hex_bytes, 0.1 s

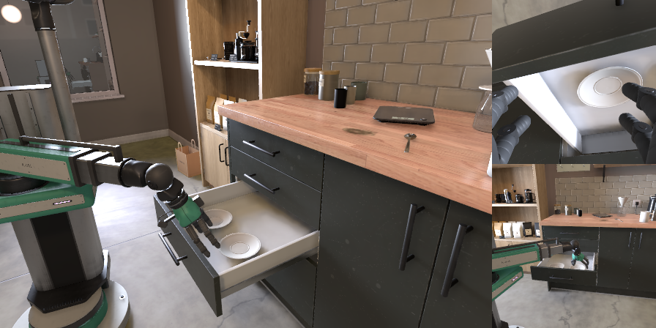R -134 539 777, 45 88 14, -29 0 96, 107, tips 18 -66 147, 18 58 147, -18 58 147, -18 -58 147. Camera 1149, -1 36 93, 100 3 0

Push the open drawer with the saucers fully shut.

8C277E7817AE7E07634028008198028008008008007DD7FF800825801
